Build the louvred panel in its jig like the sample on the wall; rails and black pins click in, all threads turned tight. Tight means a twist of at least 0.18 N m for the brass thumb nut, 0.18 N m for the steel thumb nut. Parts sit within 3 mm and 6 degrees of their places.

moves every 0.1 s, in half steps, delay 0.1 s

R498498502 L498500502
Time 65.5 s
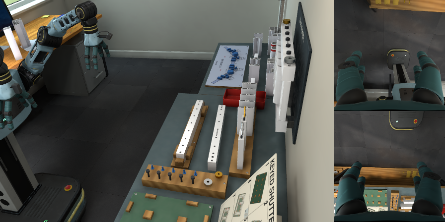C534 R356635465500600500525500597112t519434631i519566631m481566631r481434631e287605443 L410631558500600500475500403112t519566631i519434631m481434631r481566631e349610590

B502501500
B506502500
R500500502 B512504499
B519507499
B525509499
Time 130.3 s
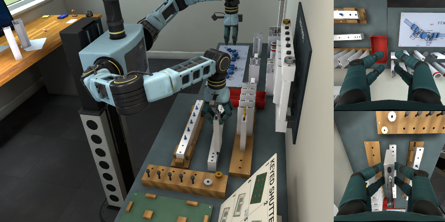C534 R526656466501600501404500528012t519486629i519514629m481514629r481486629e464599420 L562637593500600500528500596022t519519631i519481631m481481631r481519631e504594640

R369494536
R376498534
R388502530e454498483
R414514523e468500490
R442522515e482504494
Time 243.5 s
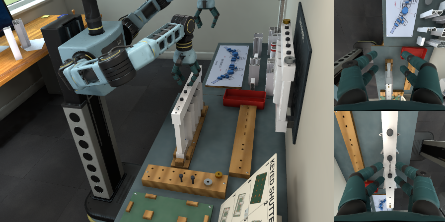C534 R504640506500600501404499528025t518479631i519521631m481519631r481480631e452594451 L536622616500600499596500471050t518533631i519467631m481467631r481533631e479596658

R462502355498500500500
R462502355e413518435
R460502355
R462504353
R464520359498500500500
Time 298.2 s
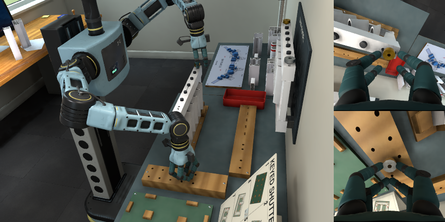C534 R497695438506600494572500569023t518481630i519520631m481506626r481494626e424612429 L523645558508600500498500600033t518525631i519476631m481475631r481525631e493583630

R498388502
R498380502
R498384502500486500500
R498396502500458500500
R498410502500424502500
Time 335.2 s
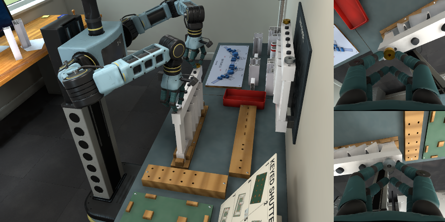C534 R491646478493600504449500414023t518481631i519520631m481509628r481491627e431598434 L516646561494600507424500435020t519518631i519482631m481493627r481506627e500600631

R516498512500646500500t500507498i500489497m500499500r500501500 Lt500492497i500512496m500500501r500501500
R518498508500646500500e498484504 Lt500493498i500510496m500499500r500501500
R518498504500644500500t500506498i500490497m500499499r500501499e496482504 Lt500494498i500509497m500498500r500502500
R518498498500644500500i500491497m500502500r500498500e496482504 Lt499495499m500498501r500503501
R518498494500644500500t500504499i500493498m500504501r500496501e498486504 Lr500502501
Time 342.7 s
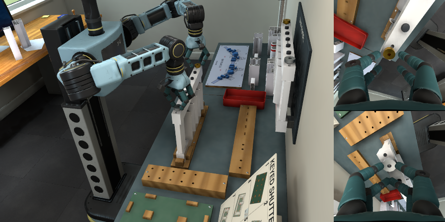C534 R498646479505600507426499567021t518482630i519519631m481505626r481495625e430593435 L518646562498600509403500477036t518526631i519474631m481474631r481526631e500600631

hold
hold
hold
hold
Rt500517494i499472487m500484491r500516491 Lt500491500i500510500m500509500r500491500
Rt500503500i500495499m500497499r500503499 Lt500488500i500512500m500511500r500488500
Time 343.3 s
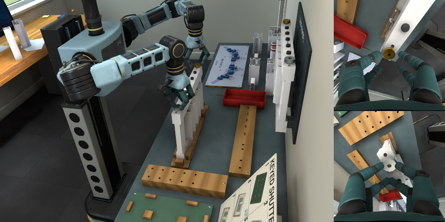C534 R498646479505600507424499565021t518482630i519519631m481505626r481495625e430594435 L518646562498600509403500477036t518526631i519474631m481474631r481526631e500600631

Rt500498500i500502500m500502500r500498500 Lt500489500i500511500m500511500r500488500
Rt500497500i500504500m500503500r500497500 L498500502500502500500t500497499i500506498m500505499r500495499
Rt500492500i500507500m500512502r500488502 Lt500488494i500521490m500517492r500483492
Rt501490500i500508499m500515503r500484503 Lt500478488i500535479m500530482r500470481
Rt501494501i500505500m500515504r500484504 Lt500474485i500539474m500532477r500468477
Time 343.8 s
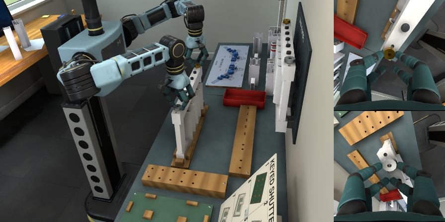C534 R498646479505600507425499566030t518477630i519523631m481510627r481491627e430593435 L518646562498600509403500478019t518518631i519482631m481487629r481512630e500600631

Rt501499501m500511503r500488503 L498498500500502500500i500538475m500524483r500476483
Rm500508502r500492502 L498498500500506500500t500473486i500540473m500526482r500474482
Rt500501500 L500496502500510500500
L500496502500518500500
L502498502500526500500
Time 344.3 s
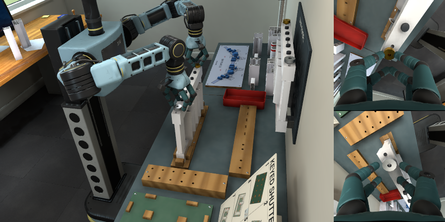C534 R498646479505600507425499566040t519472631i519528631m481526631r481474631e430593435 L518646562498600509402500480017t518516630i519483631m481495626r481505626e500600631

Rm500501500 L502498502498532500500
Rr500499500 L504498502498536500500
L504498500498536500500
L504498500500536500500
L504496500500536500500
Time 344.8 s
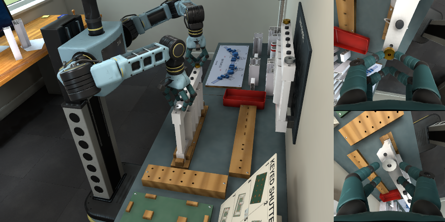C534 R498646479505600507425499566040t519472631i519528631m481528631r481472631e430593435 L519646562500600509400500500017t519516630i519483631m481495626r481505626e500601631

L502496500500536500500
L502498500500536500500
L502498500500536500500
L502498498500536500500
L502498498500536500500
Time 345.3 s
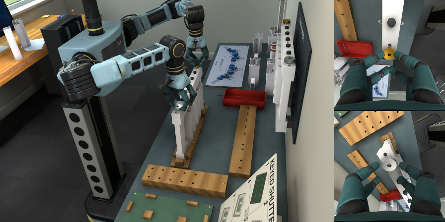C534 R498646479505600507425499566040t519472631i519528631m481528631r481472631e430593435 L520646562502600509403500525017t519516630i519483631m481495626r481505626e500602631

L502498498500530500500
L500498498500522500500
L500498500500516500500
L500498500500514500500
L500498500500514500500
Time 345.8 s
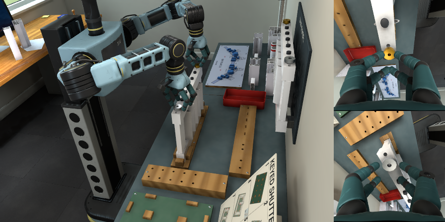C534 R498646479505600507425499566040t519472631i519528631m481528631r481472631e430593435 L521646562504600509409500542017t519517630i519483631m481495626r481505626e501602631

L500498500500514500500
L500498500498514500500
L498498498498512500500
L498498498500514500500
L498498498500514500500
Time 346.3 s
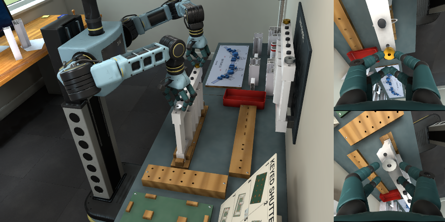C534 R498646479505600507425499566040t519472631i519528631m481528631r481472631e430593435 L521646562505600508413500549017t519517630i519483631m481495626r481505626e501602631

L500496498500514500500
L500498498500514500500
L500498498500514500500
L498498498500514500500t499473487i501541473
L498498500500514500500
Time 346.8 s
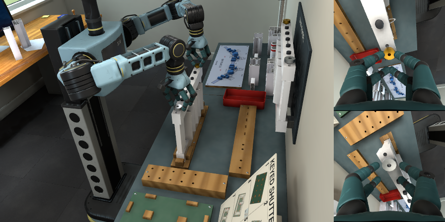C534 R498646479505600507425499566040t519472631i519528631m481528631r481472631e430593435 L522646561505600508417500556017t519517630i519483631m481495626r481505626e501603631

L498498500500514500500i501541473e500494496
L498498498500514500500i501541472
L498498498500514500500i501541472
L498498498500514500500i501541472
L498498500500500500500i502541472
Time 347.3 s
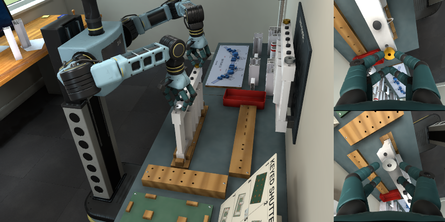C534 R498646479505600507425499566040t519472631i519528631m481528631r481472631e430593435 L522646561506600507422500563017t519517630i519483631m481495626r481505626e501602631

Li502541472
Li502541472
Li502541472
Li502541472
R498498500t500497500i500502500m500503500r500497500 Lt499475488i502538476m500523484r500476484
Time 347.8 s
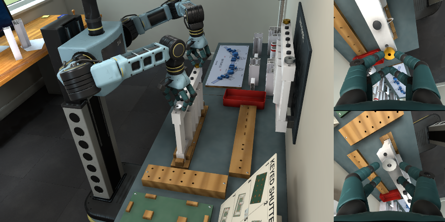C534 R498646479505600507425499566040t519472631i519528631m481528631r481472631e430593435 L522646561506600507422500562017t519517630i519483631m481495626r481505626e501602631

R498482500t500490500i500510500m500510500r500490500 Lt499488496i501519492m500511494r500489494
R498458500m500510500 Lt500501500i500499500m500499500r500501500
R492430490 Lt500503500i500497500m500497500r500502500
R486410474 Lt500504500i500496500m500496500r500504500
R475408450 Lt500513501i500487500m500483503r500517503
R465416427 Lt499522500i500480500m500474504r500527504
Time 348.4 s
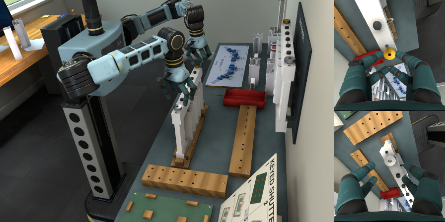C534 R497637477505600507425500566059t519463631i519538631m481537631r481463631e428591436 L522646561506600507422500563024t519520630i519480631m481492626r481508627e501602631

R461436423 Lt499515501i500484500m500475504r500525504
R465452431 Lt499507500m500483502r500518502
R475470452 L498482502m500491501
L498458504i500499500m500495500r500505500
L500430516m500497500
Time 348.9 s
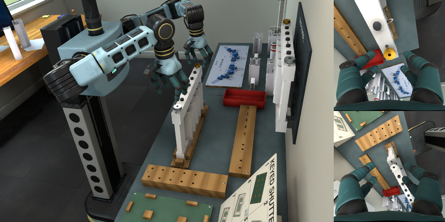C534 R491624464506600507425499566059t519462631i519538631m481538631r481462631e420591433 L522645561506600507422500563059t518538631i519462631m481465631r481535631e501602631

L502412532e482454512
R498498502 L505410558e474458532
L509418582e463462551
L509434586e461470553
L509450578e467478546
